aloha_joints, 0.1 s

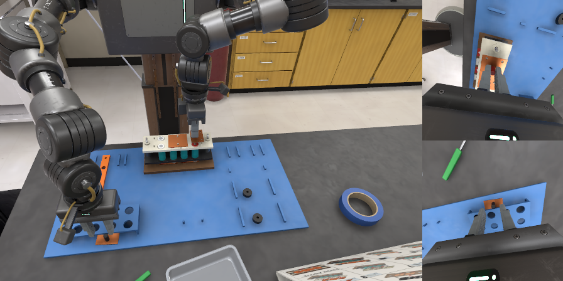R joints 90 4 -113 41 -74 17 131, 667 -166 75, 0 0 -100, -1 -100 0, 31. L joints 103 10 -110 120 -68 2 107, 410 79 129, 0 0 -100, 100 -1 0, 10. Torso joints 839. Base. Camera 1005 12 662, -71 14 -69, 15 99 5
[1.799, 0.174, -1.921, 2.096, -1.189, 0.040, 1.876, 0.09, 1.567, 0.065, -1.975, 0.724, -1.287, 0.294, 2.283, 0.28, 0.839, 0.000, 0.000, 0.000]

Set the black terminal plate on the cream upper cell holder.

[1.784, 0.174, -1.929, 2.091, -1.187, 0.025, 1.870, 0.00, 1.540, 0.047, -1.993, 0.675, -1.273, 0.312, 2.261, 0.28, 0.839, 0.000, 0.000, 0.000]
